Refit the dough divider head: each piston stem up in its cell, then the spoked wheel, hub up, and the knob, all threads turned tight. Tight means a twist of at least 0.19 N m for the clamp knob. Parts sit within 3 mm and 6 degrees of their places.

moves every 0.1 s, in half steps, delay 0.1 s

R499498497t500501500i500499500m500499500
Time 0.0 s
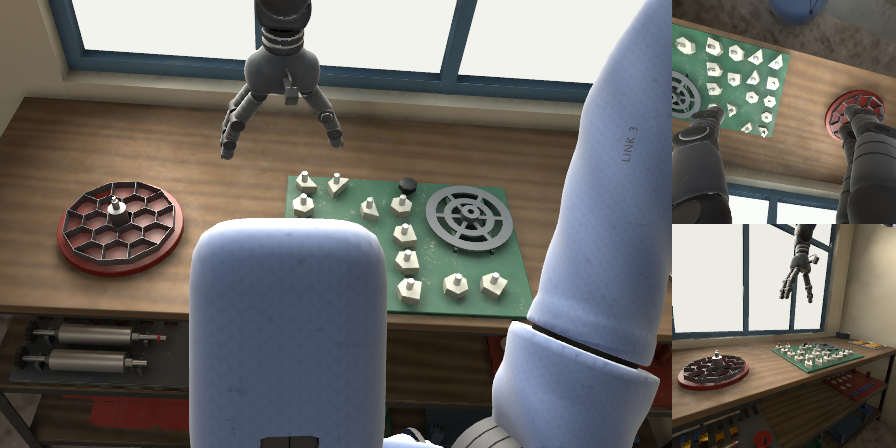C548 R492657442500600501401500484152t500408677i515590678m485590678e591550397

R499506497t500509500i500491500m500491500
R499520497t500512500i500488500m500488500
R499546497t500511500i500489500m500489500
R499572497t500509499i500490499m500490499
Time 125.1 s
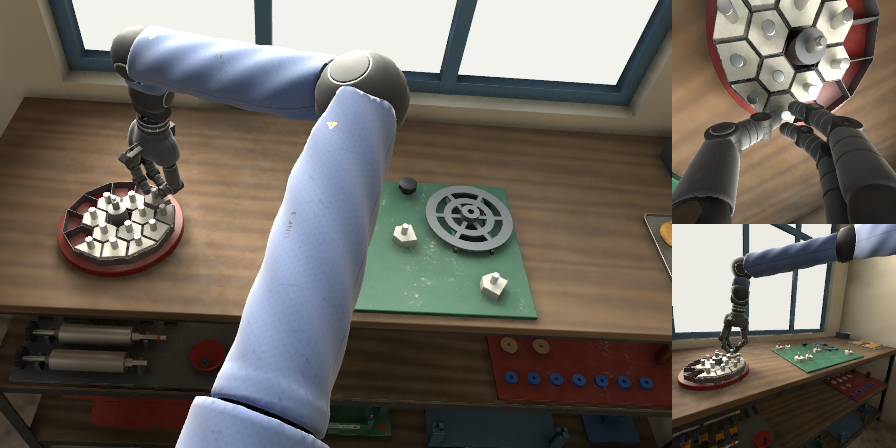C548 R425723476488599508419486557001t500486676i515514679m485505676e518607404

R499508497
R498506499
hold
hold
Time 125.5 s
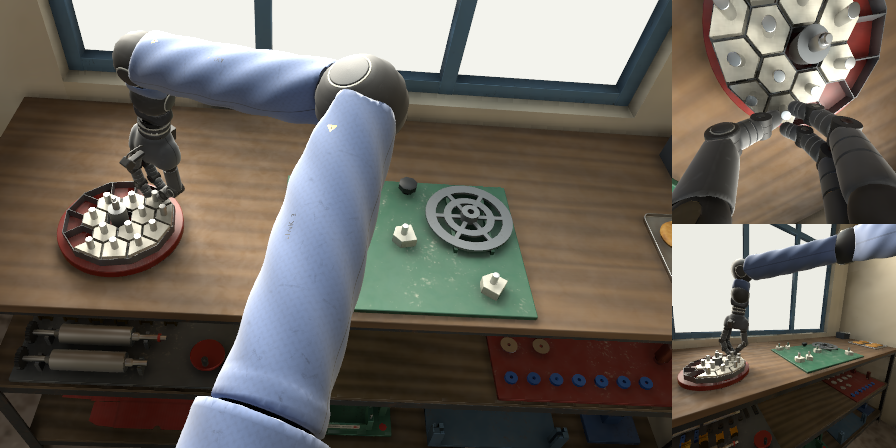C548 R425724476488599508419486557001t500486676i515514679m485505676e518608404

hold
R499496497t500505498i500492497
Rt500502499i500497499
R499494497t500499500i500501500m500501500
R499490497t500498500i500502500m500502500
R499470497t500497500i500503500m500504500
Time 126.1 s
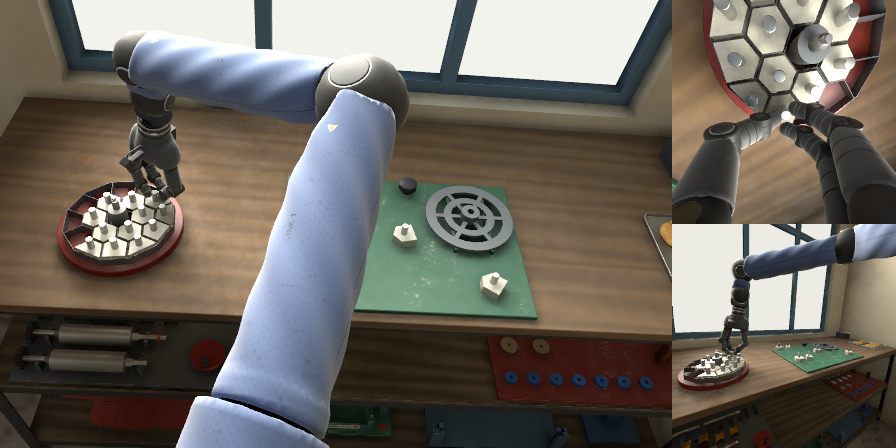C548 R425724476488599508419486557003t500485676i515516679m485506676e518608404

R506452496t500496500i500504500m500505501e500474494
R540450486501506498500t500490500i500510499m500515501e533472483
R579462471499512497500i500508499m500515502e570480472
R606478463498516499500i500505499e596492463
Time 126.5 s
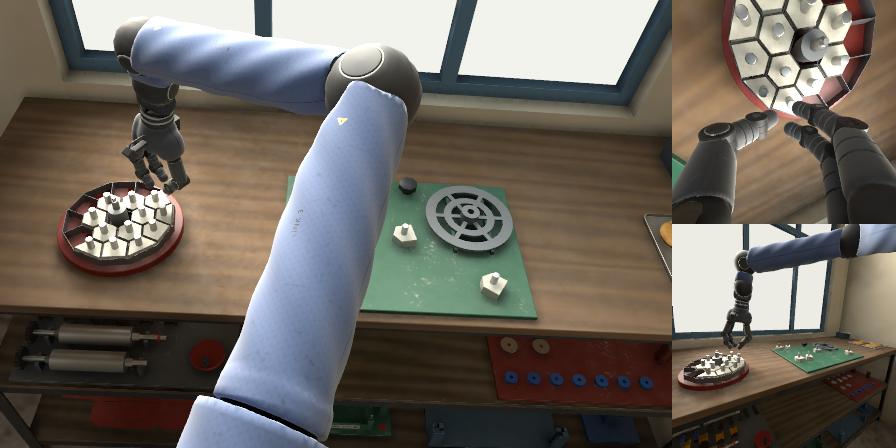C548 R433715473489599508421487560021t500477676i515523678m485517677e526602400

R615488461498518499500m500507501e599496458
R618496460498518499500e598502456
R613496461499520497500e595502453
R616496459499522497500e594504448
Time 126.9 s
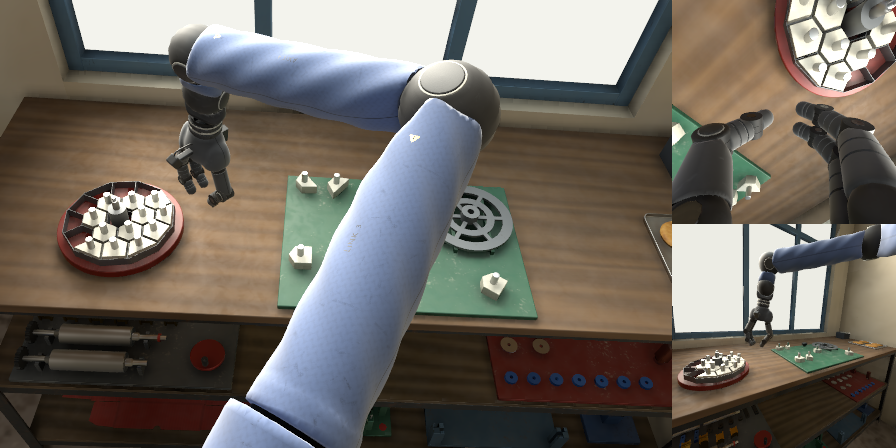C548 R458714465491599510430487570027t500474676i515525678m485524678e547601390

R616496459499522497500e591506445
R618498460498520499500e590510441
R615498461498520499500e585508439
R616496459497520497500e581508436
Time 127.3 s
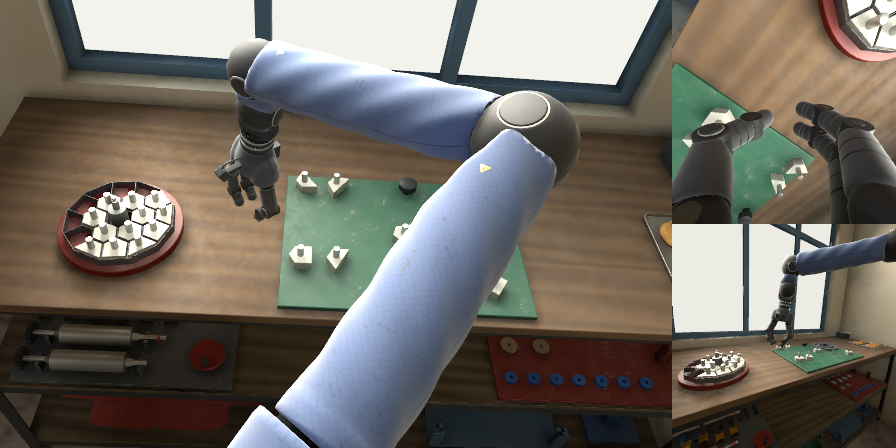C548 R483714457492599511442487580028t500474676i515525678m485524678e567602377

R616496459497520497500e575510436
R616498459499520497500e577514430
R613500463498520499500e573514429
R601504465498516499500e560514437
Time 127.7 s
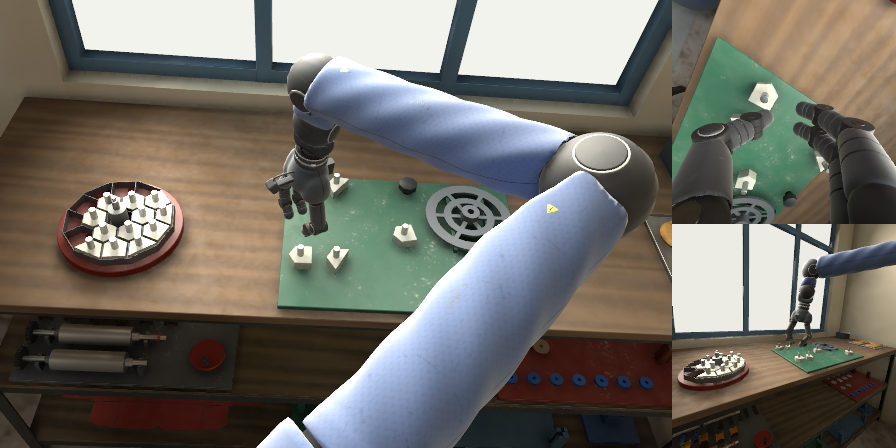C548 R508714449494599511454488588028t500474676i515525678m485524678e584604362

R585508471499512497500
R557516478499508497500
R536518486499506497500
R514512494
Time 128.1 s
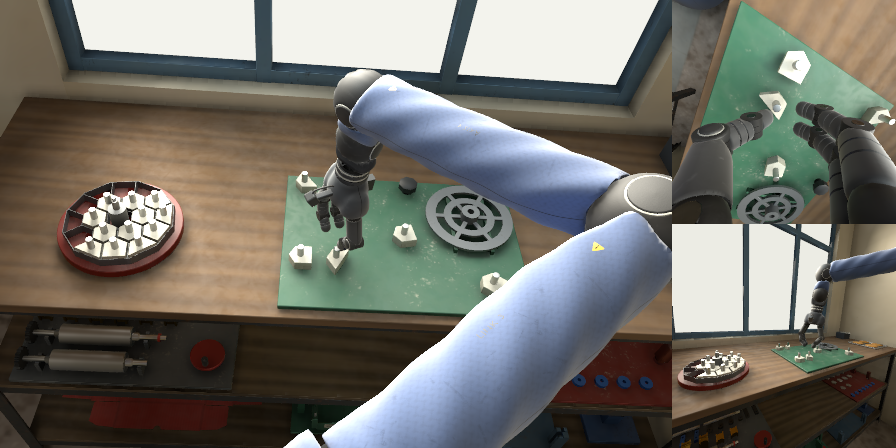C548 R522717445496599510460489591028t500474676i515525678m485524678e591607353

R503502497
hold
hold
R497510497t500504500i500497500m500496500
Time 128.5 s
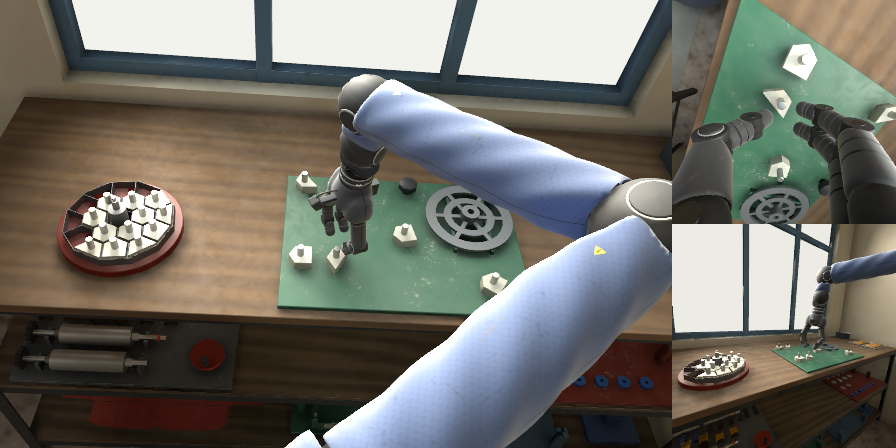C548 R522718444496599510460489591028t500474676i515525678m485524678e591607353

R497524497502502501500i500496500
R497532497t500504500i500496500m500496500
R499530497t500504500i500496500m500496500
R497520497t500504500i500496500m500496500
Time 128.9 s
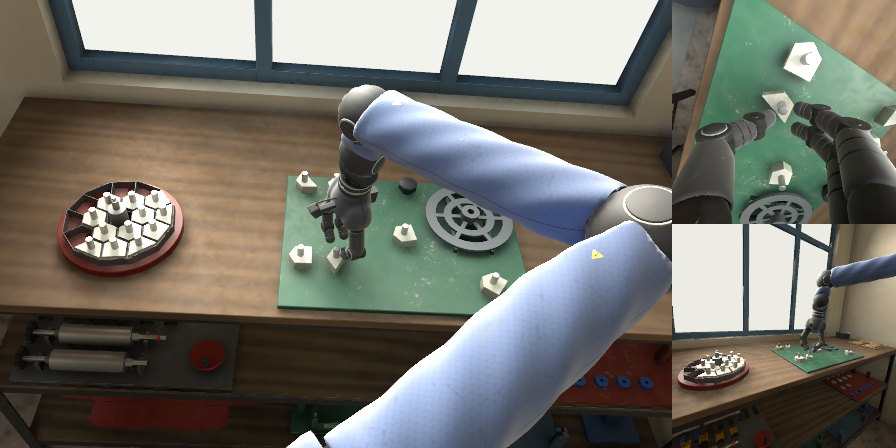C548 R522724444496599511461489591019t500479676i515521678m485520678e592611354

R497510497t500504500i500496500m500496500
Rt500504500i500496500m500496500
Rt500504500i500496500m500496500
Rt500504500i500496500m500496500
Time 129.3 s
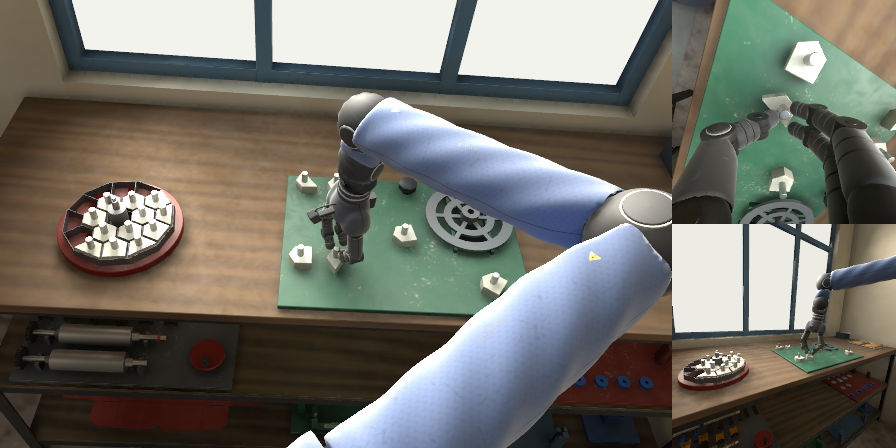C548 R522726444496599511461488591010t500483676i515516678m485515678e592612354

Rt500505500i500496500m500496500
Rt500499500i500501500m500496500
Ri500501500m500496500
Rm500495501
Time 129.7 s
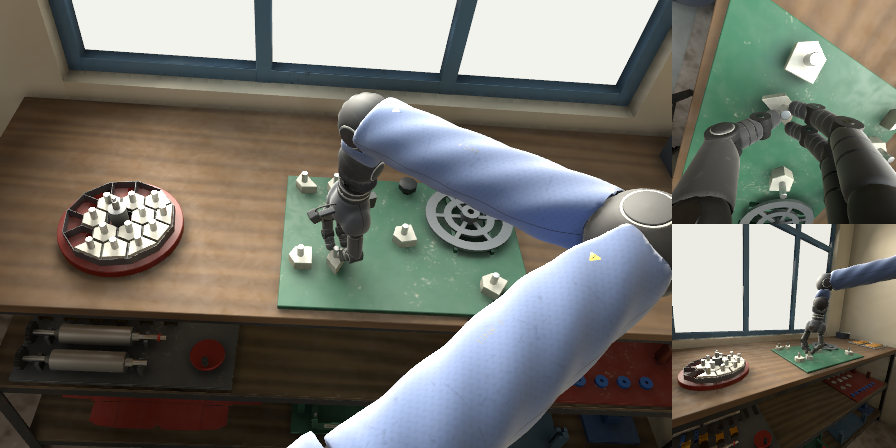C548 R522726444496599511461488591007t500484677i515516678m485511678e592612354

Rt500502500i500499500m500501500
Rt500505499i500496499m500499499
R498494499t500508497i500494498m500497497e497496501
R498474499i500495498m500497498e499486497
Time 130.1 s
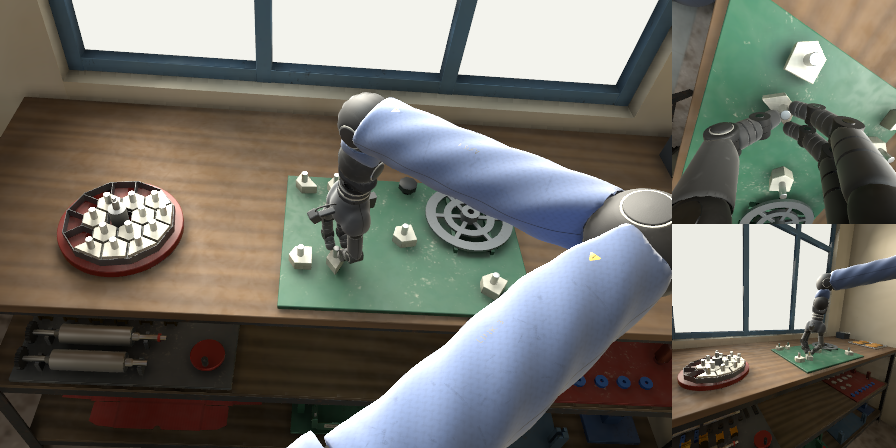C548 R522726444496599511461488591004t500486676i515515678m485509677e592611354

R494450500500498500500t500505498i500495498m500498499e497480497
R472428508500486500500i500494498m500499500e486466506
R444422518500472500500
R412434533500462500500t500505498i500493498m500499500
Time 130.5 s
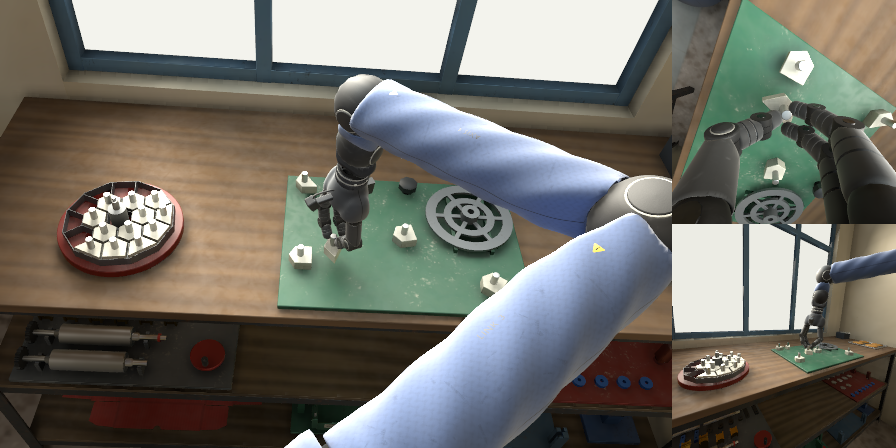C548 R517714446494599511452488587002t500487676i515515678m485507676e589604355

R388460542498456499500
R376484546498452499500m500499500e415476582
R374492546500450500500t500506498
R377494544502448501500i500492497
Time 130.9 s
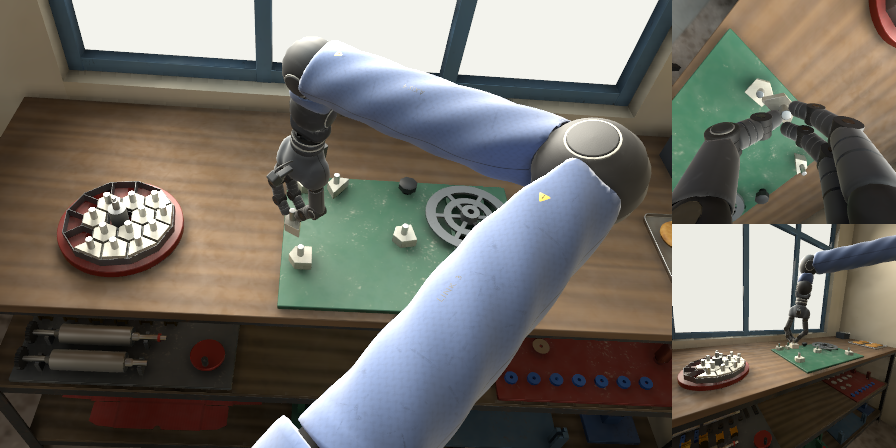C548 R493709456492599507426489566001t500487676i515515678m485506676e572598371

R377496544502446501500e405492574
R374496546502444501500t500506498m500499500e397490572
R374496546502446501500e392492568
R374496546502446501500e387496565
